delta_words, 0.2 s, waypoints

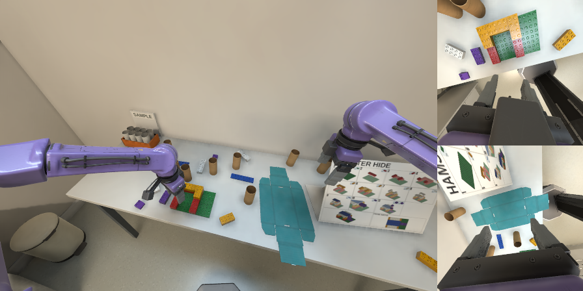R 365 410 321, 0 100 0, -23 0 -97, 83. L -164 539 304, -1 100 0, 77 1 -64, 51. Base. Camera 717, 0 68 74, 100 0 0

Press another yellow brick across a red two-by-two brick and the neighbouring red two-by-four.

R right 0 L right 59 down 24 near 8 cw 8 B500500500
